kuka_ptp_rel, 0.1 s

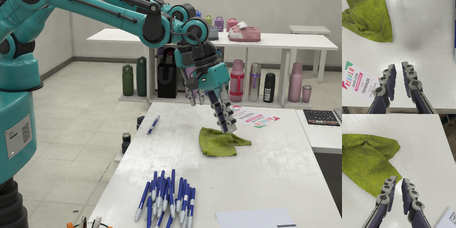R joints 2 52 106 -4 69 -47, 817 -228 997, 36 -8 -93, 66 -69 31, 14. L joints -17 46 109 -1 78 -73, 722 -28 999, 20 -4 -98, -98 -1 -20, 15. Torso joints 166. Camera 801 -1243 1402, -12 93 -35, 99 13 1

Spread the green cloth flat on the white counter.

R: PTP_REL {A1 0.62, A2 -0.03, A3 0.11, A4 1.14, A5 0.54, A6 -7.88}
L: PTP_REL {A1 -0.85, A2 1.91, A3 -1.18, A4 -1.01, A5 -0.61, A6 0.87}
L: GRIP(15.0)
